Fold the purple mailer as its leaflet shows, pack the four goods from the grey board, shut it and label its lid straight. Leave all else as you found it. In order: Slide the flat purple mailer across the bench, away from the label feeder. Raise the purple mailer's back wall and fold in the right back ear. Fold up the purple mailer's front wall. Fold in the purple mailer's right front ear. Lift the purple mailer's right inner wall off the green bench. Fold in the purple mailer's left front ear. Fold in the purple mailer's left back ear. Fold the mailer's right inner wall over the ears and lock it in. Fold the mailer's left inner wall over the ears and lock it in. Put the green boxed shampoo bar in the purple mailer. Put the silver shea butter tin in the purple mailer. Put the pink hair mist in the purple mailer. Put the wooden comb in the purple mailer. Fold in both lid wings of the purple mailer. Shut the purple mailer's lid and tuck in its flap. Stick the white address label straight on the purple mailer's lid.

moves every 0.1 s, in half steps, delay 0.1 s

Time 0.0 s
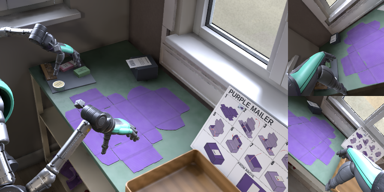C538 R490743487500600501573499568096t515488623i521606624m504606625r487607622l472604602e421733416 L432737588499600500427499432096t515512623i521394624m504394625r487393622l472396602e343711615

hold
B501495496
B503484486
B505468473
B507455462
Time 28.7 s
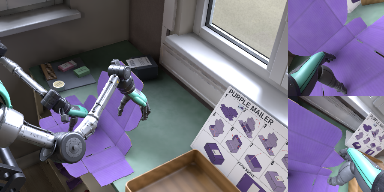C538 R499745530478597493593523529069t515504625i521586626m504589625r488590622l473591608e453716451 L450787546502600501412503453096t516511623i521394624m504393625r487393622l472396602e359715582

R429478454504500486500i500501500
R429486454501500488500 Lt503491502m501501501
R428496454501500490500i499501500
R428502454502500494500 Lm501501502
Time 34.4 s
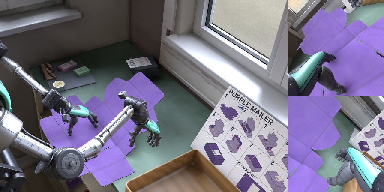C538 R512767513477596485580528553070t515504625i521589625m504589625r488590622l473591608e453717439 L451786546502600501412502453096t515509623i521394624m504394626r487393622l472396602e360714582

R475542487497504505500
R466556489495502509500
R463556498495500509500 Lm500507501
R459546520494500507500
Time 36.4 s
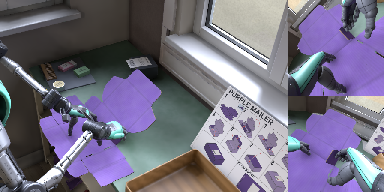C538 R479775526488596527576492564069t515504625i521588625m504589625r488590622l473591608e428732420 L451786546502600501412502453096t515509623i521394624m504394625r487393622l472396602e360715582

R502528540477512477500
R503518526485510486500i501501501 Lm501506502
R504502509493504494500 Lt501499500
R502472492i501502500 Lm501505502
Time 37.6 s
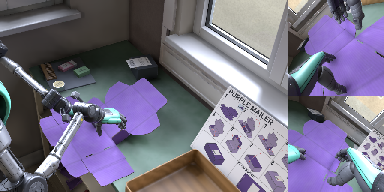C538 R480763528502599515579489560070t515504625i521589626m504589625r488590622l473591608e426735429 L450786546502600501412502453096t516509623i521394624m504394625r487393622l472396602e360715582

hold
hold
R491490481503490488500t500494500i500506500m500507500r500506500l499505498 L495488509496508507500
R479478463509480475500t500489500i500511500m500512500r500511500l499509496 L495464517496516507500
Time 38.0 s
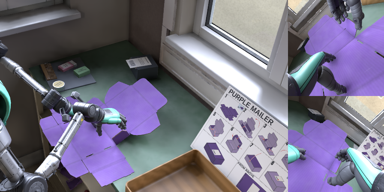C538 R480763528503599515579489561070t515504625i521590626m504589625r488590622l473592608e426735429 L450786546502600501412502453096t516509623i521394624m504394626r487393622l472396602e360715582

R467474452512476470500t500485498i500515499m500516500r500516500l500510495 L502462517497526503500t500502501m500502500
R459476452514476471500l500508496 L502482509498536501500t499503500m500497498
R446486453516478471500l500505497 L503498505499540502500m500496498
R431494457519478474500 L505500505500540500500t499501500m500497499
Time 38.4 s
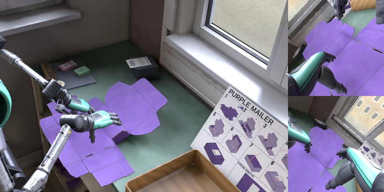C538 R473758519519595526563468570096t515489623i521605624m504605625r487606622l472603603e422732411 L450781549499600500404499473096t516511623i521394624m504396626r487393622l472396602e357709587

R414504458525478478500 L505500505500540500500m500498500e501470519
R401510459528478481500 L504500507500540500500
R396518462528478481500 L503500505498538499500
R399524467528480481500 L503500505498538499500
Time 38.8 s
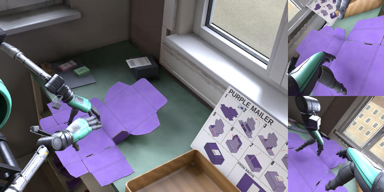C538 R456758511528584546546446571096t515488623i521606624m504606625r487607622l473602604e406725393 L451781550499600500400499501096t515512623i521394624m504394625r487393622l472396602e357704591

R407532477529480483500 L503500505500540500500
R412540487529478485500 L503502505500540500500
R420550497528476487500 L503502505500540500500
R429550502528478489500 L505500503500540500500e531460508
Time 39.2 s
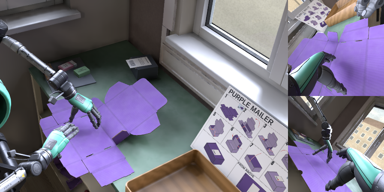C538 R436764508529569566527428563096t515488623i521606624m504606625r488607622l473602604e382719390 L452782551499600500404499529096t515512623i521394624m504394625r487393622l472396602e360698593

R456532503519486493500 L505500505500540500500
R481512501 L505500505500540500500
L505500505498540499500
L505502503498538499500
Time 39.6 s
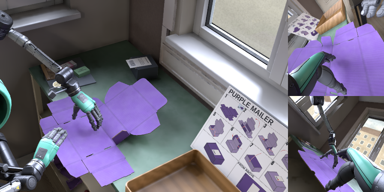C538 R428769508527560576519420557096t515488623i521606624m504606625r488607622l473602604e377720394 L453782553500600501416499555096t515512623i521394624m504394625r487393622l472396602e365691594

L503514503498532499500
L500528500500526500500
L499536502500516500500
L502536501
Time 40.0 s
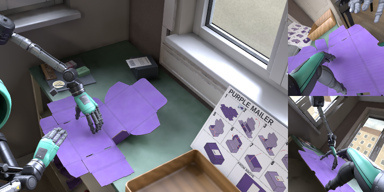C538 R428769508526560575519420557096t515488623i521606624m504606625r488607622l473602604e377720393 L454786553500600500430500571096t515512623i521394624m504394625r487393622l472396602e368695592

L498526501
L496524501
Lm499498501
hold
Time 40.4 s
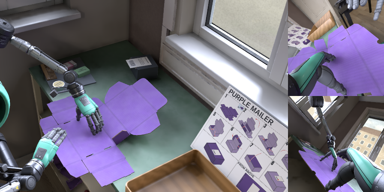C538 R428769508526560575519420557096t515488623i521606624m504606625r488607622l473602603e377720393 L454787553502600499431503572096t514513623i521394624m505395624r487393622l472396602e368698590

R504500501 Lt501499500
Lm498497502
Lm498496502
R504498501 Lt501498501
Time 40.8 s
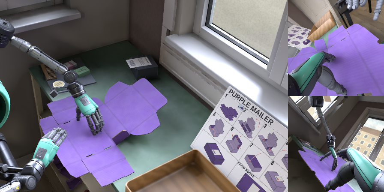C538 R428769508526560575519420557096t515488623i521606624m504606625r488607622l472602603e377720393 L454787553503600499431503572096t515513622i521394624m505395625r487393622l472396602e368698590

hold
Lm497495501
hold
Lt501498501
Lm497494500
hold
Lm497493500
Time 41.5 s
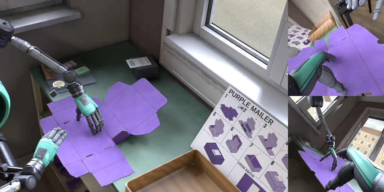C538 R428769508526560575519420557096t515488623i521606624m504606625r488607622l472603603e377720393 L454787553503600498431503572096t515513623i521394624m505395625r487393622l472396602e367698591

hold
hold
Lm496493500
Lm497493500
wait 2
Lt501498501m498497500
hold
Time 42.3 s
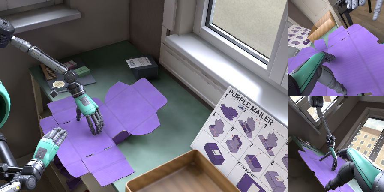C538 R428769508526560575519420557096t515488623i521606624m504606625r488607622l472603603e377720393 L454787553502600499431502572096t515513623i521394624m503390625r487393622l472396602e368698590

Lt501497501m499499501
Lm499500501
Lm499501501
Lm499502501
hold
Lm500503502
Lm500504502
Lt501496501
Lm500505502
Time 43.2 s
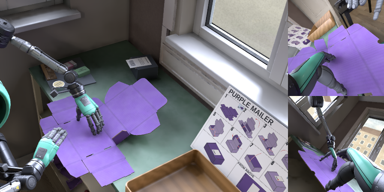C538 R428769508526560575519420557096t515488623i521606624m504606625r488607622l472603603e377720393 L454787553502600499431502572096t515513623i521394624m503390625r487393622l472396602e368698590

Lm500506502
Lt501495501
Lm500507502
Lt501494502
Lt501493502m500508502
L493522502t501492502m500509502
Re493500504 Lt501491502
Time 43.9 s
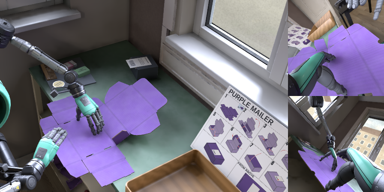C538 R428769508526560575519420557096t515488623i521606624m504606625r488607622l472603603e377720393 L455787553502600499431503572096t516514622i521394624m504391625r487393622l472396602e368698590

Re480502513 Lt501490503m500510503
Re470502519 Lt500491502
Re467500522 Lt500493502m500511503
R502512501504494501500e489508520 Lt500494501m500512503
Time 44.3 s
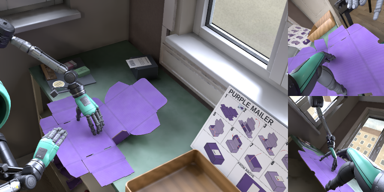C538 R428768508526560576519420557096t515488623i521606624m504606625r488607622l472603603e372721396 L454787553502600499431502572096t516513622i521394624m504390625r487393622l472396602e368698590

R504530501508482500500e525520513 Lt500495501m500513503
R503546503511474499500
R505550503511470497500 Lt500495501m501514503
R510548511511472499500 Lm501515503
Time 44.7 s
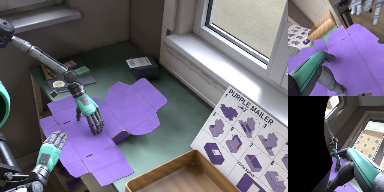C538 R428775509516555582511417554096t515488623i521606624m504606625r488607622l472603603e377724399 L454787553502600499431502572096t516513622i521394624m504390625r487393622l472396602e368698590

R521540522511474499500 Lt499495501
R532528534506482500500 Lm500516503
R543514541502490501500
R536502535 Lm500517503
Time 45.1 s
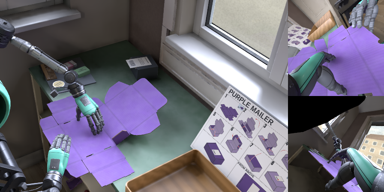C538 R432782513504550587501413550096t515488623i521606624m504606625r488607622l472603603e391731405 L455787553502600499430503572096t516513622i521394624m504391625r487393622l472396602e368698590

R520500518
R508484508496508501500 Lm501517502
R504456509489522501500t497504501
R507440512485530500500t496505502 Lm502517502
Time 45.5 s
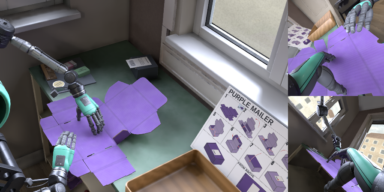C538 R435780516506552585504415552096t517485622i521606624m504606625r488607622l472603603e394733407 L455787553503600499430503572096t515512623i521394624m503393625r487393622l472396602e368698590

R510444515483534502500
R518454517482536504500t498506502 Lm503516502
R523462521482536506500t499507502
R527466522481536507500t499508502 Lm503517502
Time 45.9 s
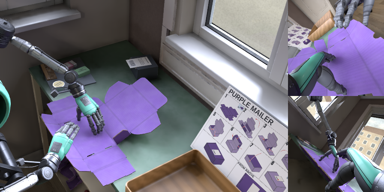C538 R439771519524562575519421559096t514485622i521606624m504606625r488607622l472603603e384729403 L455787553503600499430503572096t515512623i521394624m503393625r487393622l472396602e368698590

R529470522481536507500t500507502 L489524501
R533472523481536509500t501507502
R537476524483536510500e502516532
R544482528485536510500t501507502
